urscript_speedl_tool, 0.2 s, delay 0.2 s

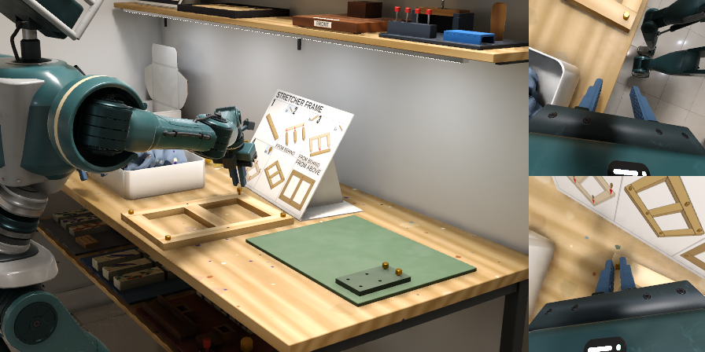R -63 589 1992, 14 91 38, 94 0 -35, 12. L -448 556 1936, 29 91 -30, -73 0 -69, 50. Base. Camera 1445, 0 28 96, 100 -1 0

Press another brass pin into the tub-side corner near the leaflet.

speedl(in_tool([-0.010, 0.000, 0.022, 0.00, 0.00, 0.00]), a=5) # right
rq_move(237) # right
speedl(in_tool([0.000, 0.000, 0.000, 0.00, 0.00, 0.00]), a=5) # left
rq_move(140) # left
set_base([0.000, 0.000, 0.00])
